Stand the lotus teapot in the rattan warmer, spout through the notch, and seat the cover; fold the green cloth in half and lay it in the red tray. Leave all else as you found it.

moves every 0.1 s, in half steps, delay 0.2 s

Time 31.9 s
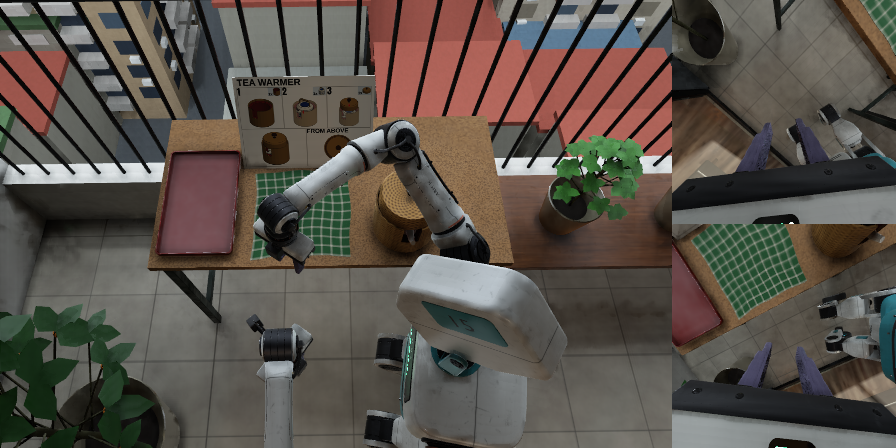C564 R467766348500600501584500446044e525706396 L470787290500600500556500583044e480725216

R501500502 B500500532
B500500524
B500500515
R500500502 L500500502
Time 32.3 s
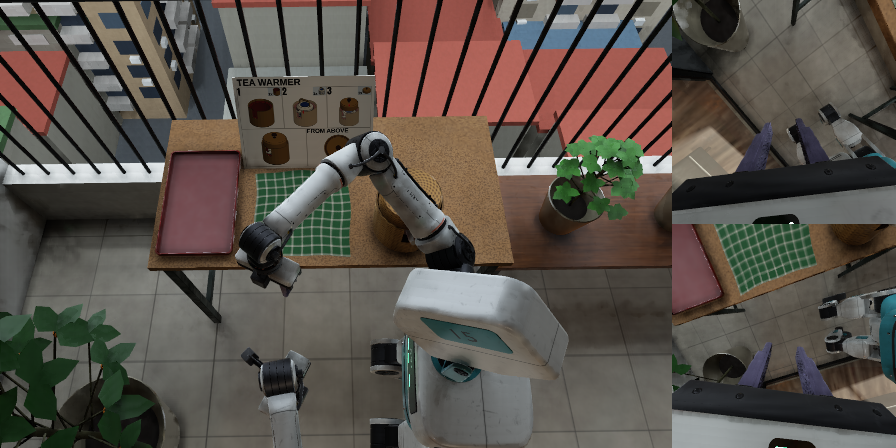C564 R460766334500600501590500457044e512706389 L470787277500600500545500590044e490725205

B505500495
B515500483
B526499470
R498504501 L496502501500502498500 B536499458
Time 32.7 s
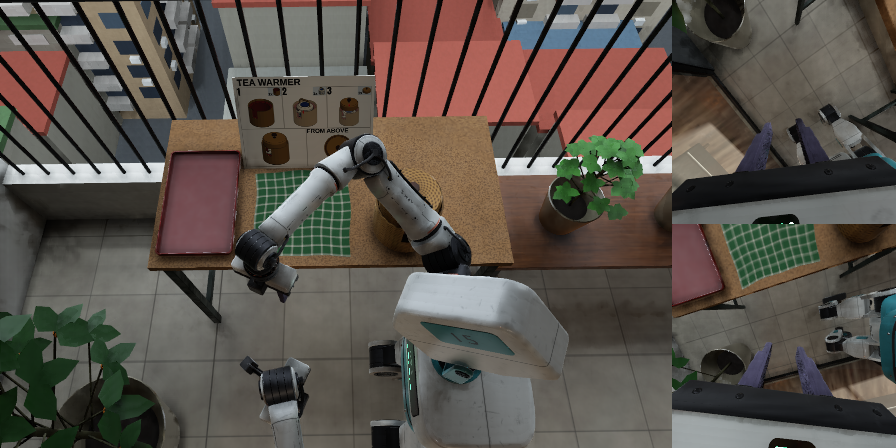C564 R459766332500600500591501459044e509706388 L471787275499600500542500591044e491725203

L497500503 B545498447
R500500502 B552497439
B557496433
B560496429
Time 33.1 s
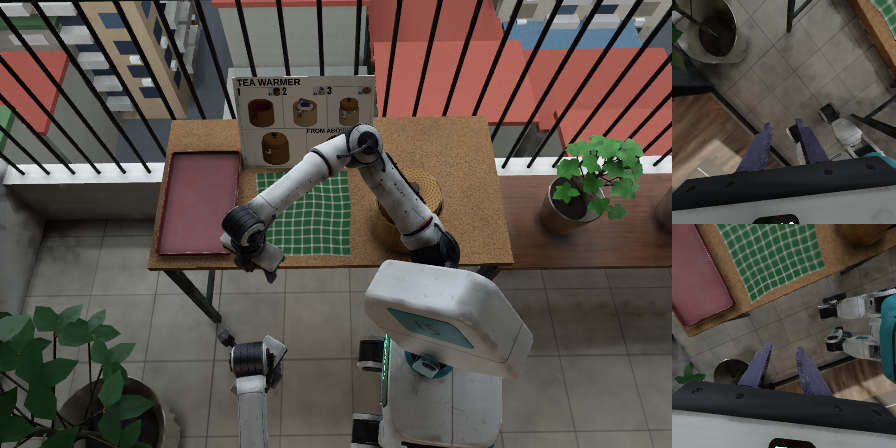C564 R450766347499600500585501448044e507706396 L454787289500600500554500584044e466726215

L501500502 B562496427
B561496427
B558496430
B554497436
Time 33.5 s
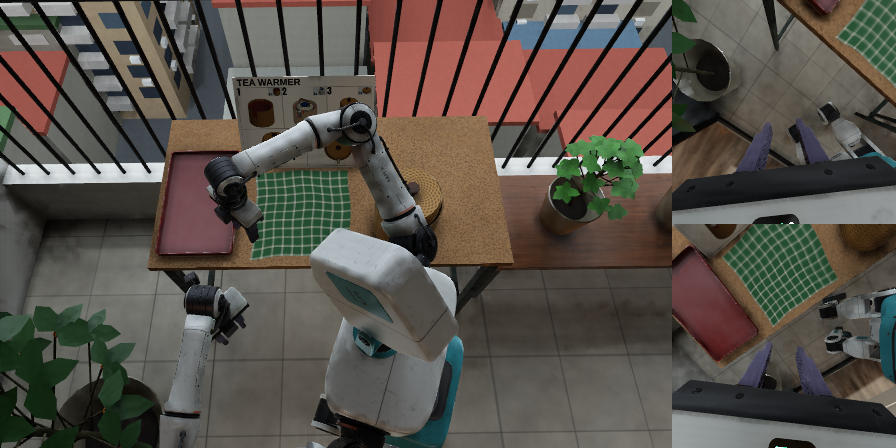C564 R440766371500600500574501433044e505707410 L433787313500600500569500572044e426726242

B547497444
L500500498 B539498453
B530499464
B520500477
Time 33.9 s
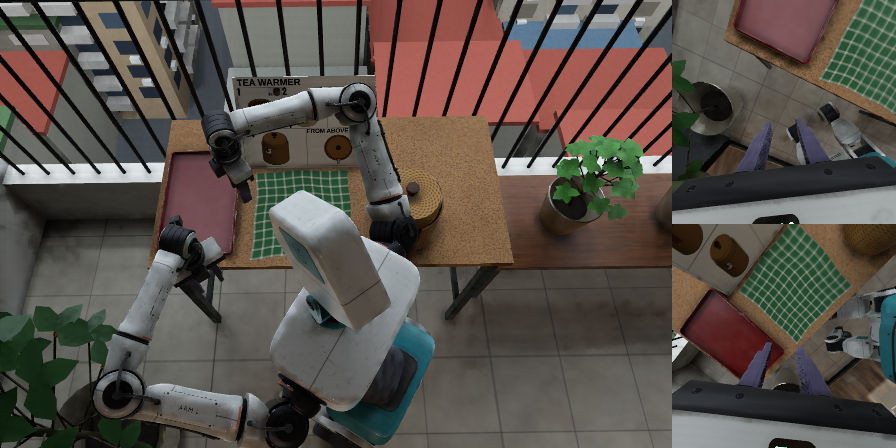C564 R434766402500600500557500418044e506707424 L414787348501600500584500555044e395726275

L499500496 B509500490
R499498496
hold
R500500500
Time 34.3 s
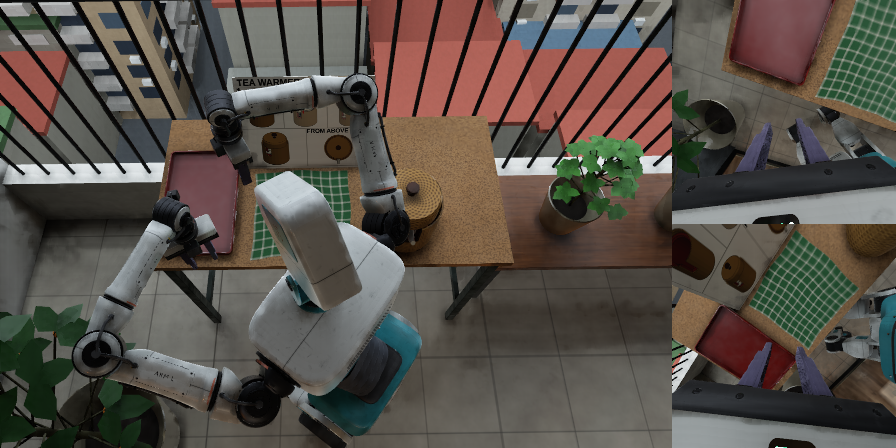C564 R434766413500600500550500413044e507707429 L409787360500600500588500548044e385726289

hold
hold
hold
R505508505500494500500 L509504504502502500500
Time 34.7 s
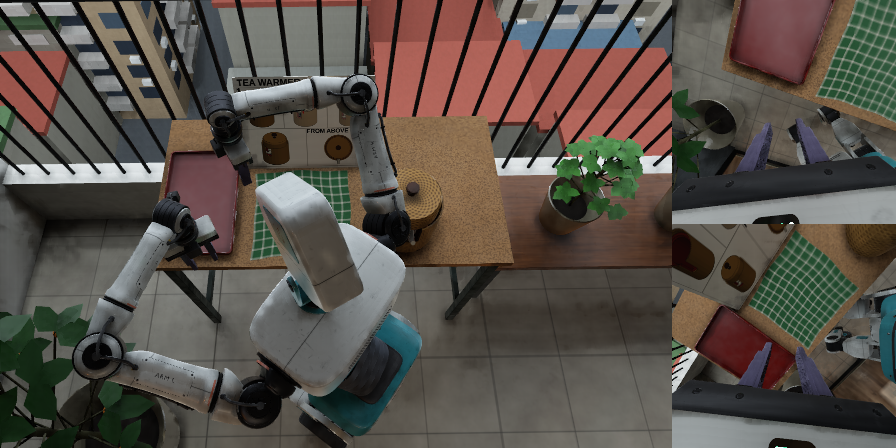C564 R434766412500600500550500414044e507706429 L410787359500600500588500548044e385726289

R513518513500488500500 L522510509502506500500
R523534526500480500500 L543518520504510501500
R533548536500470500500 L561526529508514500500
R541560544500460500500 L576532534510518500500
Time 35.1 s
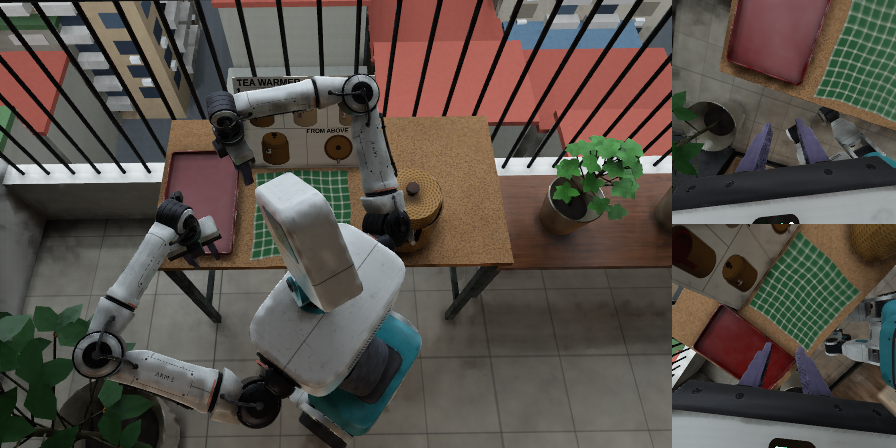C564 R435768414500600501554501416044e508708430 L412788360500600501589499546044e385726290

R546566550500456500500 L584536538510518500500
R549568553500454500500 L587536541510520500500
R549570553500454498500e552544524 L587536541512520503500e527504560
R549570553500454498500e551542518 L589538539512520503500e533502561
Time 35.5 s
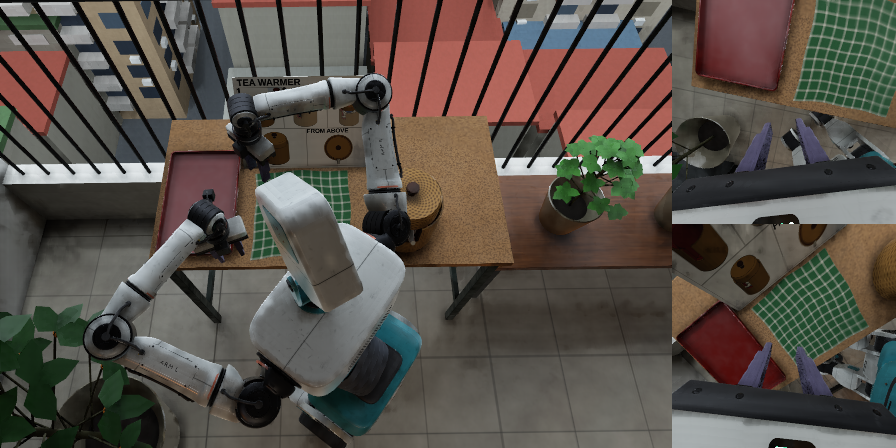C564 R444780423499600500576501435044e518717438 L428795368500600508594497535044e387728299

R549568553500454500500e552546516 L589536539512520503500
R547570552500454500500e551544512 L587536541512520503500
R547568552502454500500 L585536540512520503500
R543562545502460500500 L578534535510518502500
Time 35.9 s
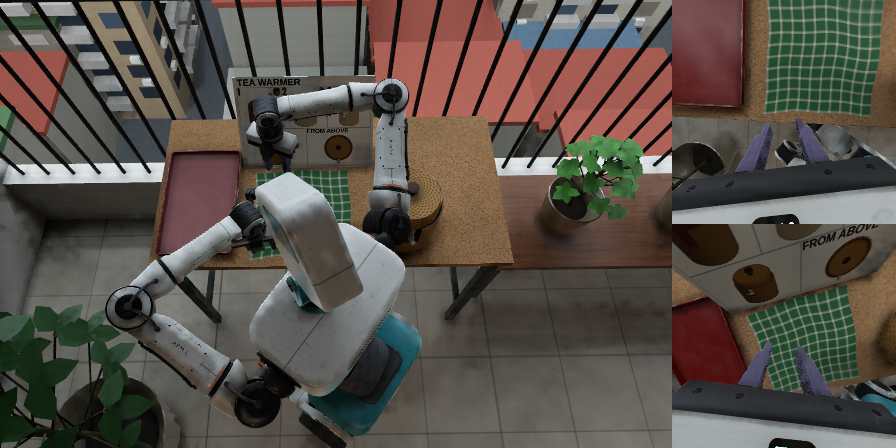C564 R453794434500600500592500461044e530727442 L445802376499599515598497521044e395729314

R536552539500466498500 L567528530508516502500
R524536528500474498500 L546518521508510502500
R516522518500484500500 L528510513506506501500
L513504507
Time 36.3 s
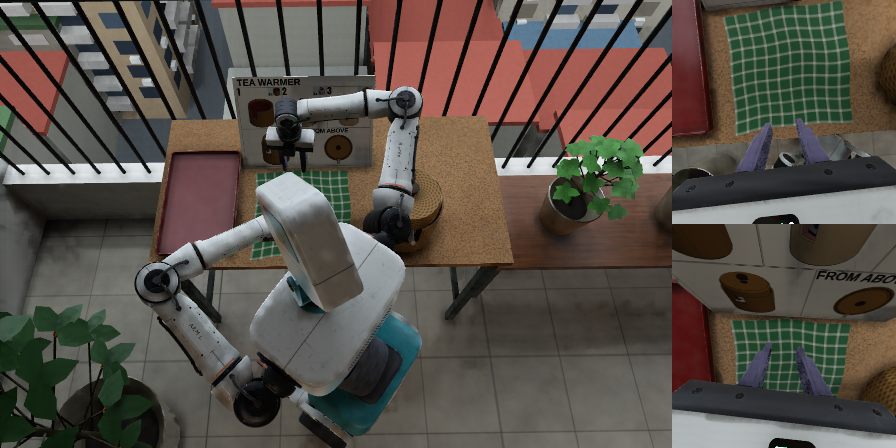C564 R464810445500600500600500496044e539736444 L465810385499597523600499506044e405732326

R501502502
hold
hold
R500506500 L500506500
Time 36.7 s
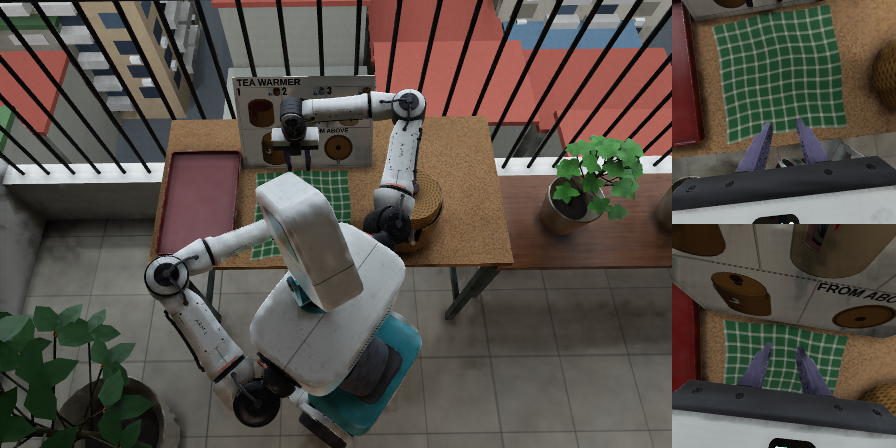C564 R466813448500600500600500503044e541738444 L469812387499597525600500503044e408733329

R500514502 L500516500
R501528504 L500528502
R503538507 L499538504500502500500
R503546507 L501546506
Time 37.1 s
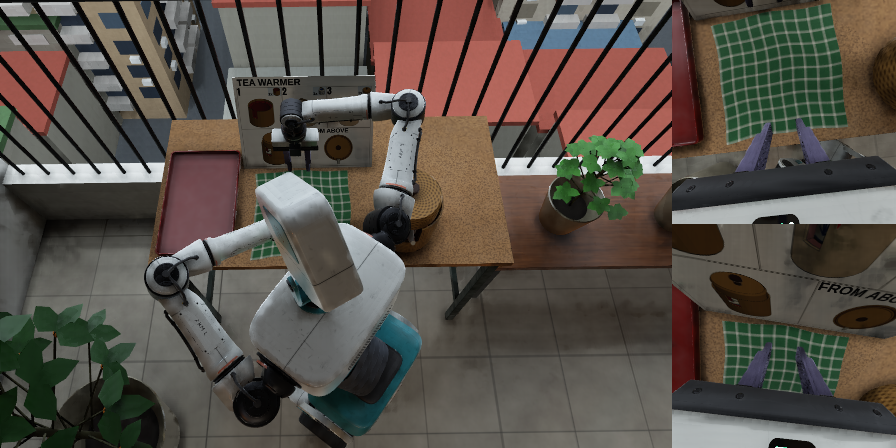C564 R466814448500600500600500503044e541738444 L468813387499597525600500503044e408733329

R501550506 L499550504
R501544506 L499546504
R501536506502500500500 L500538502
R500528502 L502528500
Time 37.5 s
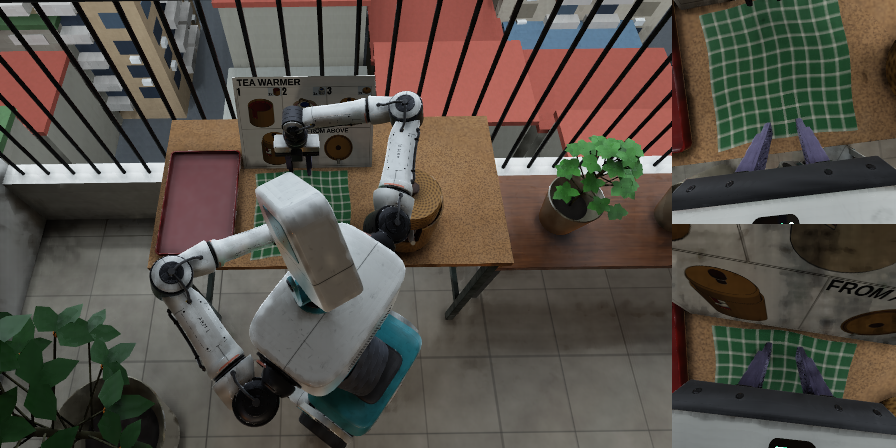C564 R466824449500600500600500503044e540741444 L468823388499597525600500502044e408738331

R500522500 L500520500
R500514500 L500512500
R500510500500500500491 L500512500498500500492
hold
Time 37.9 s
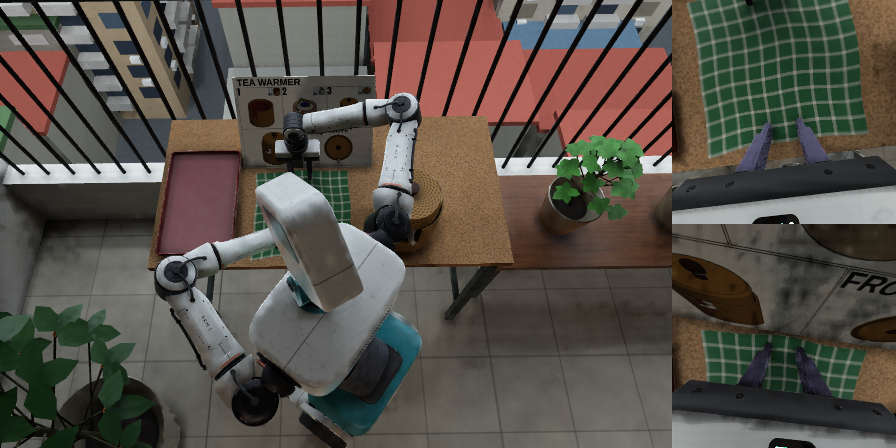C564 R466830450500600501600500503045e539743445 L468829388499597525600500502044e409742332

R500510500498500500490 L500510500498500500490
hold
R502510500498500500490 L498512500500500500490
R502510500498500500490 L498510500500500500490
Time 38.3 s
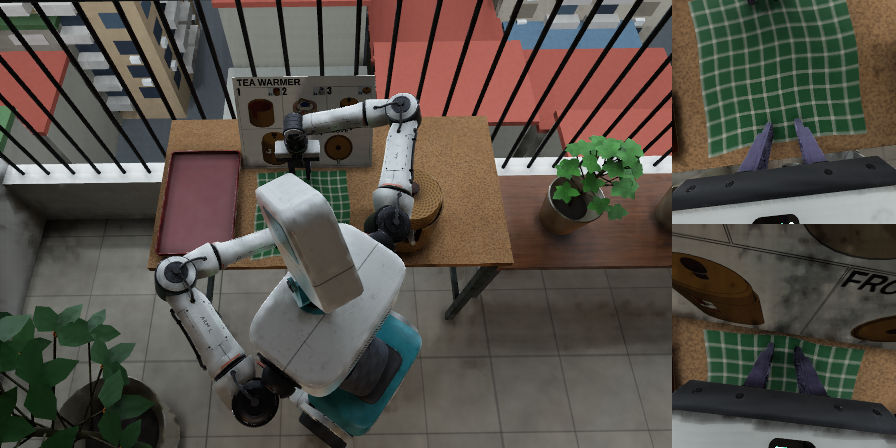C564 R466830450500600501600500503035e539743445 L469830388500597525600500502035e409742332

R502510500500500500490 L498510500498500500490
R502510500500500500490 L498510500498500500490
R502510500498502500491 L498512500500500500491
R502510500498502500491 L498510500500500500491
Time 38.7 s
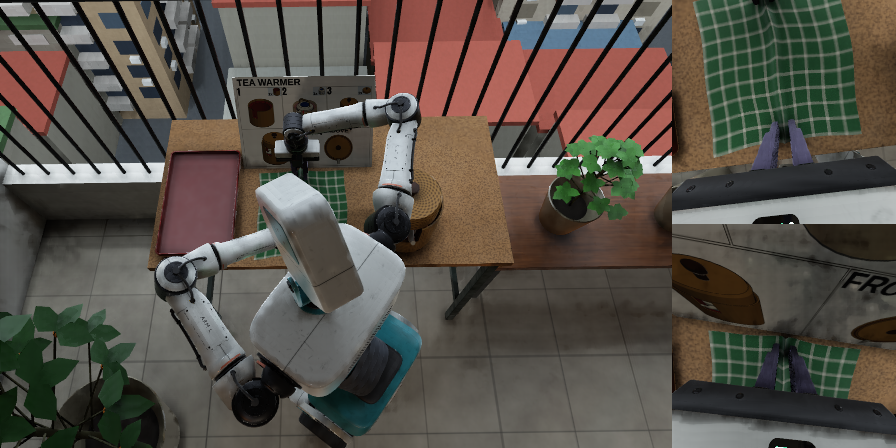C564 R466830450500600501600500503018e539743445 L468829388500597525600500502018e409742332

R502510500498500500495
hold
L500512498
R502512500
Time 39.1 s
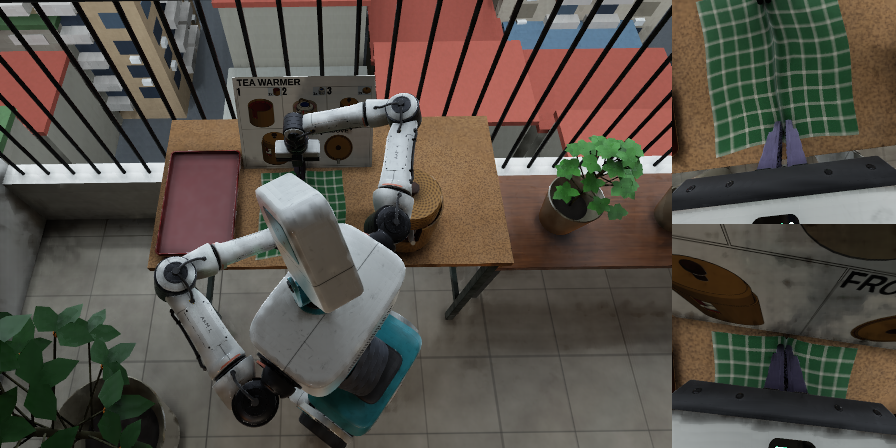C564 R466830450500600501600500502002e539743445 L468829388500597526600500502008e409742332

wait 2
R500506500 L499508498
R500500500 L499502498
R500488500 L500488498498500500495
R500472500 L500472500
R500452498 L500452500
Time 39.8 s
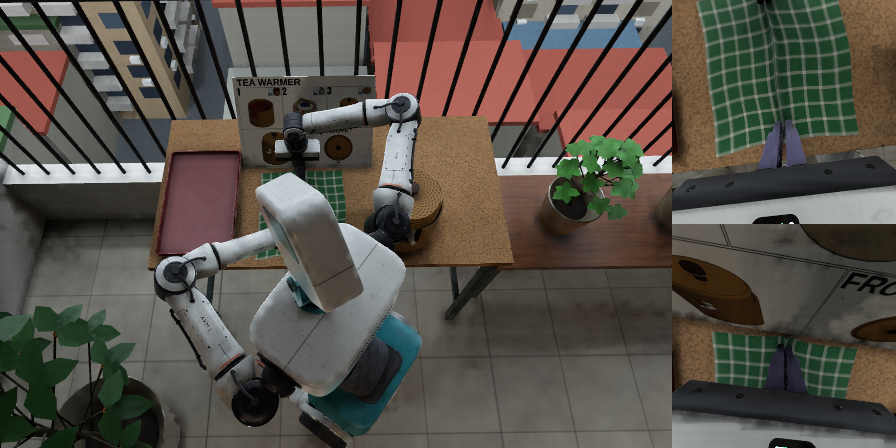C564 R466830450500600500600500502002e539743445 L468829388500597525600500502007e408742332

R500438500 L498440500
R500426500 L500426500
R498418500 L498418500
R494416501500500500500e497470495 L492416500500500502500
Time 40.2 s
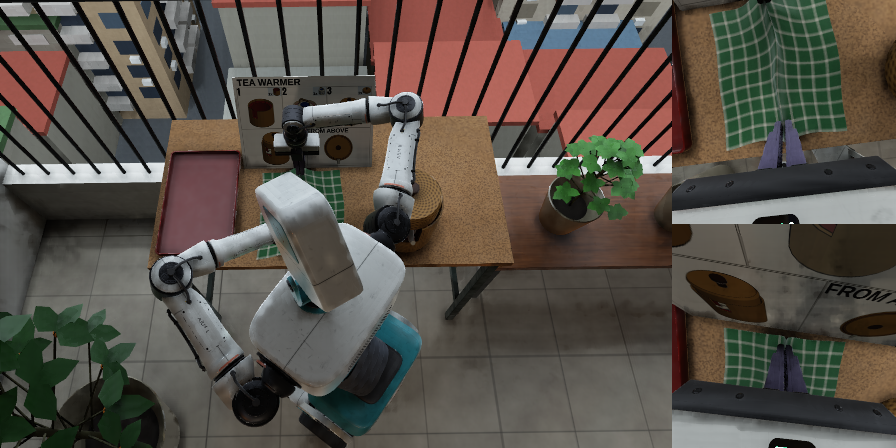C564 R466820450500600500600500503002e541741444 L468820388500597525600500502007e408737330

R485420501500500502500 L485422503499500504500
R488452499 L487452501
R494488501
R498502501
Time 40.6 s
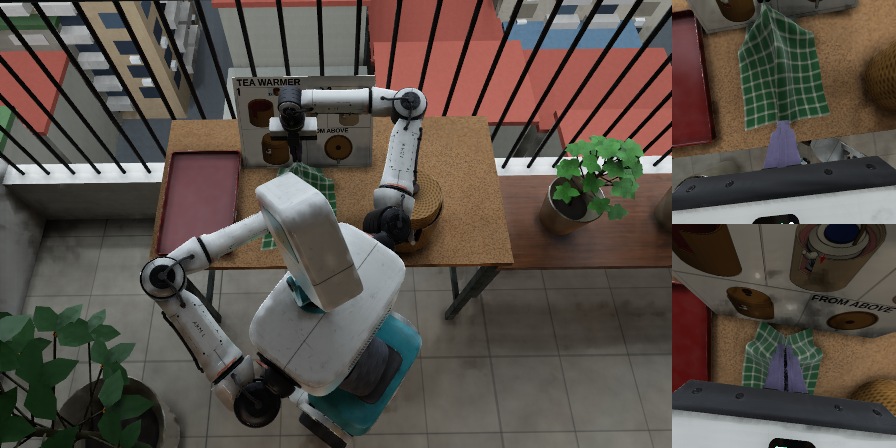C564 R465804450499600500600501502002e541736443 L467804388499597525600501502000e407728327

hold
R500500500 L500500500
hold
hold
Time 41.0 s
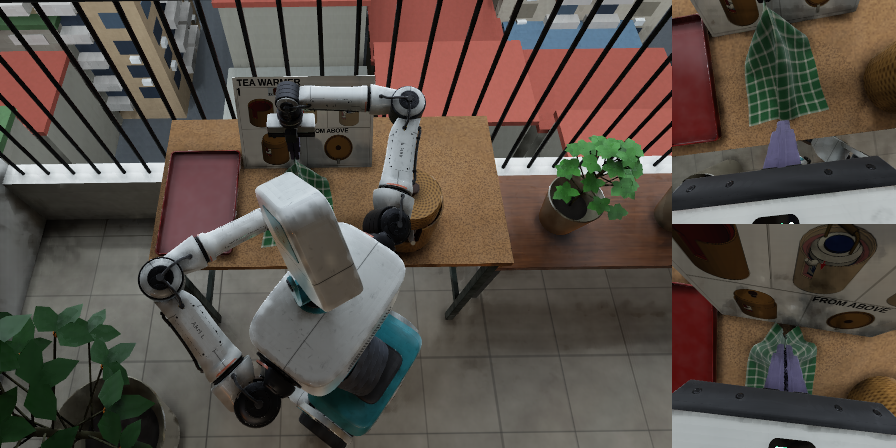C564 R464800450499600500600501502002e540735443 L466800388498597525600501502000e407727327

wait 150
L500504502501500496534
L497508503500500492500
L495514505500500484500
L494518507500500475500
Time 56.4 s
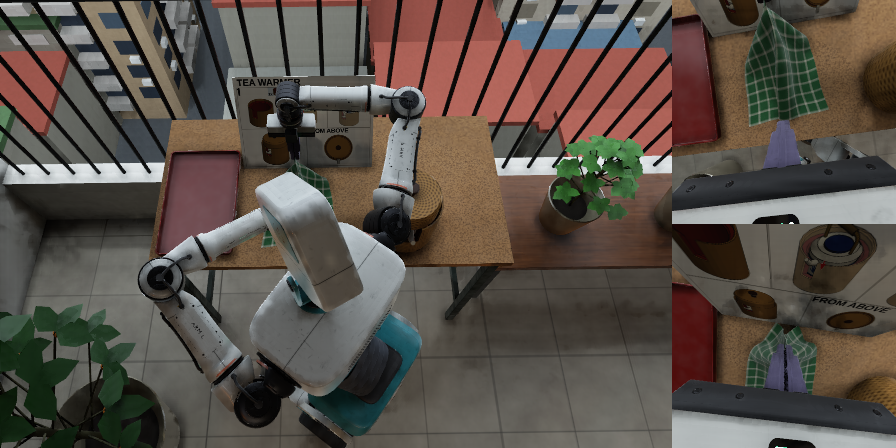C564 R464800450499600500600501502002e540735443 L466800388499597525600501502000e407728326

L493524511499500471500
L493526513499502467500
L493528513500502465500
L491526512500500465500
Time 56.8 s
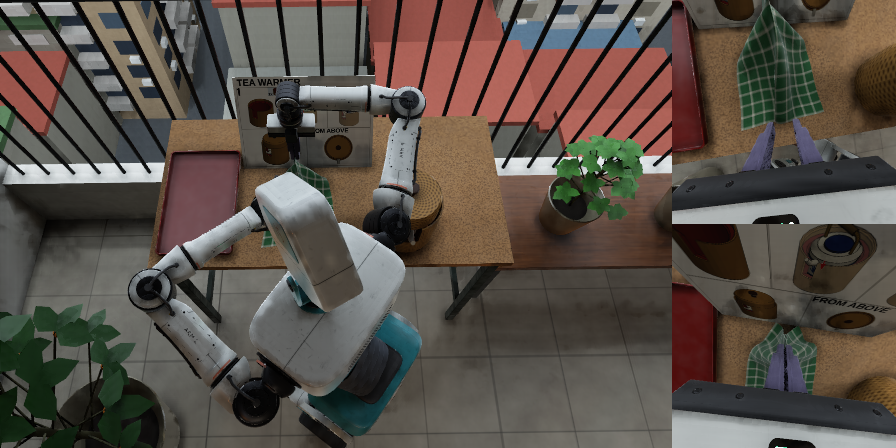C564 R464800450499600500600501502002e540735443 L465804390516596524599483502034e399737322

L491524512499500467500
L491524512499500467500
L491526512498500465500
L491526512498502467500
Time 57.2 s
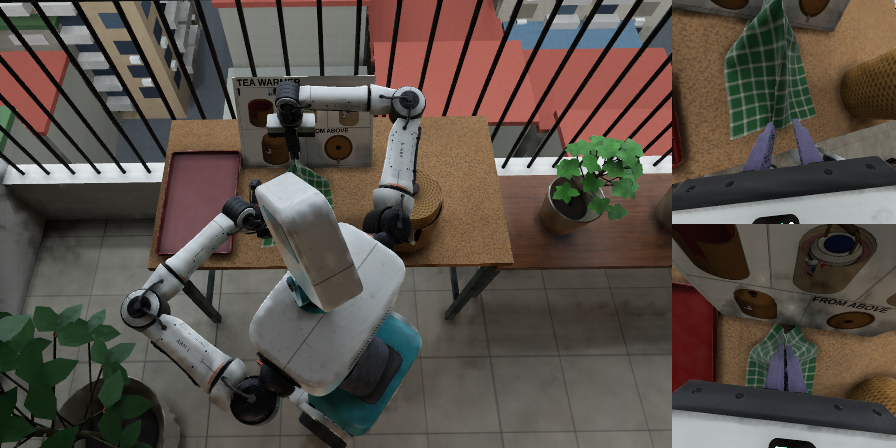C564 R464800450498600500600502502002e540735443 L463810393540588524591458501034e392752316

L491522512499502469500
L492518508500500475500
L495512505500500484500
L497506503500500490500
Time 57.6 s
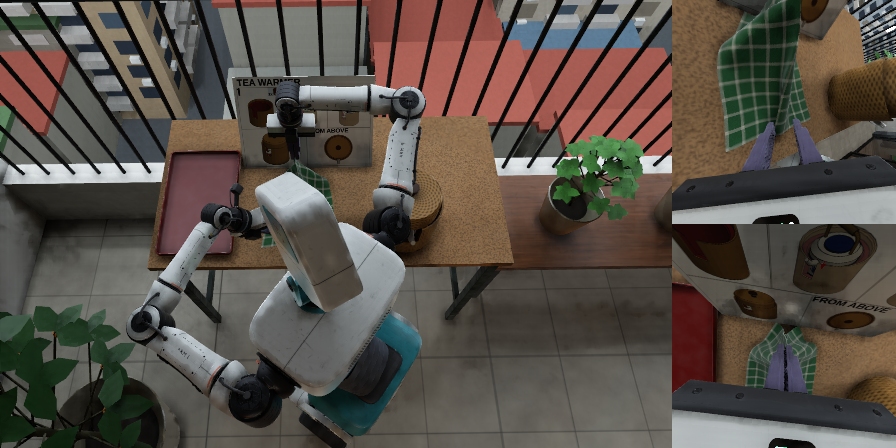C564 R464800450499600500600501502002e540735443 L461815395560577522579439501034e391767311

L499502504
L500502502500500498500
hold
L500500500
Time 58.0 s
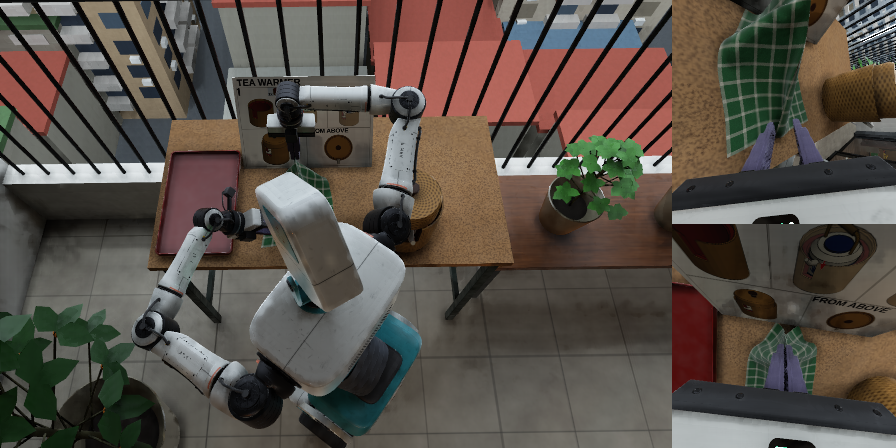C564 R464800450499600500600501502002e540735443 L460817397569569522571429501034e391772310

hold
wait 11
L502502500500500500507
L505506503
L511510507
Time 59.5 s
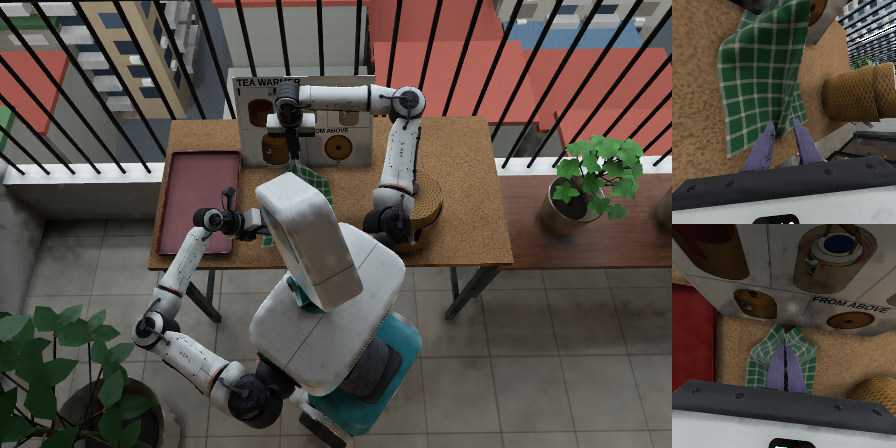C564 R464800450499600500600501502002e540735443 L460817397569569522570429501034e391773310

L515512508
L517514508
L517516508500498502500
L517516508
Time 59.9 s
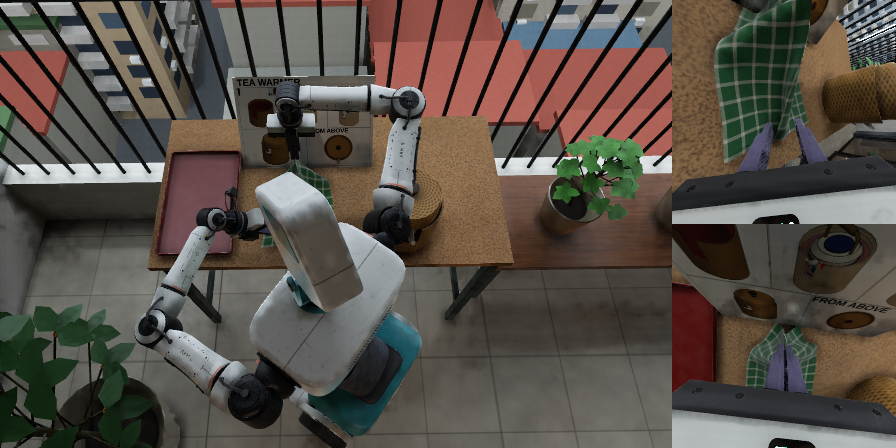C564 R464800450499600500600501502002e540735443 L462818398569569522570429501041e393774311

L517516506500500500500
L512514503
L508508502
hold
